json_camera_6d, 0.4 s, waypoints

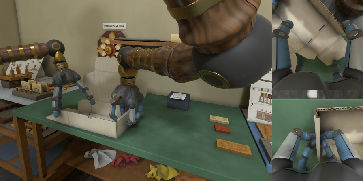R -40 141 721, -4 93 36, -35 -35 87, 11, tips 0 -16 170, 16 4 169, 5 15 170, -11 -5 169. L -294 72 807, 29 95 12, -42 24 -88, 195, tips 0 110 179, 110 0 179, 0 -110 179, -114 -1 177. Base. Camera 360, 4 -96 -27
{"right": {"position": [-0.040, 0.141, 0.721], "rotation": [-0.935, 0.090, -0.344, -0.353, -0.351, 0.867], "gripper": 0.011, "thumb": [0.000, -0.016, 0.170], "index": [0.016, 0.004, 0.169], "middle": [0.005, 0.015, 0.170], "ring": [-0.011, -0.005, 0.169]}, "left": {"position": [-0.294, 0.072, 0.807], "rotation": [0.863, -0.203, -0.464, -0.416, 0.237, -0.878], "gripper": 0.195, "thumb": [0.000, 0.110, 0.179], "index": [0.110, 0.000, 0.179], "middle": [0.000, -0.110, 0.179], "ring": [-0.114, -0.001, 0.177]}, "base": [0.000, 0.000, 0.000]}

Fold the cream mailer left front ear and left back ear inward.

{"right": {"position": [-0.042, 0.152, 0.723], "rotation": [-0.935, 0.089, -0.343, -0.352, -0.347, 0.869], "gripper": 0.000, "thumb": [0.000, -0.007, 0.165], "index": [-0.001, 0.000, 0.159], "middle": [0.000, -0.004, 0.158], "ring": [0.006, 0.000, 0.157]}, "left": {"position": [-0.295, 0.074, 0.800], "rotation": [0.871, -0.218, -0.441, -0.391, 0.240, -0.889], "gripper": 0.195, "thumb": [0.000, 0.110, 0.179], "index": [0.110, 0.000, 0.179], "middle": [0.000, -0.110, 0.179], "ring": [-0.101, 0.001, 0.182]}, "base": [0.000, 0.000, 0.000]}
